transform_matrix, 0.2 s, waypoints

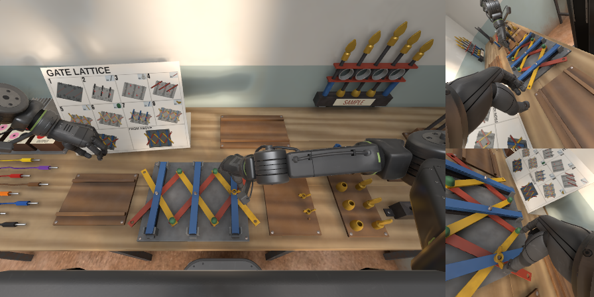R 377 -22 74, 0 0 -100, 68 73 0, 50, tips 12 -3 105, 13 83 106, 6 36 62, -8 35 54, -18 34 47. L 413 362 150, 0 0 -100, 0 100 0, 20, tips 13 -23 104, 20 -56 105, 6 -56 105, -8 -34 56, -18 -33 50. Base. Head 0 55. Camera 125 1 597, 57 0 -82, 0 -100 0
right matrix: -0.729 0.684 -0.004 0.377 0.684 0.729 -0.002 -0.022 0.002 -0.005 -1.000 0.074; gripper: 0.050; thumb: 0.012 -0.003 0.105; index: 0.013 0.083 0.106; middle: 0.006 0.036 0.062; ring: -0.008 0.035 0.054; little: -0.018 0.034 0.047
left matrix: -1.000 -0.004 0.000 0.413 -0.004 1.000 0.005 0.362 0.000 0.005 -1.000 0.150; gripper: 0.020; thumb: 0.013 -0.023 0.104; index: 0.020 -0.056 0.105; middle: 0.006 -0.056 0.105; ring: -0.008 -0.034 0.056; little: -0.018 -0.033 0.050
base: 0.000 0.000 0.000
head: 0.000 0.959

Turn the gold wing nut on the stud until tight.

right matrix: -0.802 0.597 0.003 0.383 0.597 0.802 -0.003 -0.017 -0.005 0.000 -1.000 0.067; gripper: 0.051; thumb: 0.013 -0.004 0.105; ring: -0.008 0.035 0.055; little: -0.018 0.034 0.048
left matrix: -1.000 -0.004 0.000 0.414 -0.004 1.000 0.004 0.363 0.000 0.004 -1.000 0.150; little: -0.017 -0.033 0.050
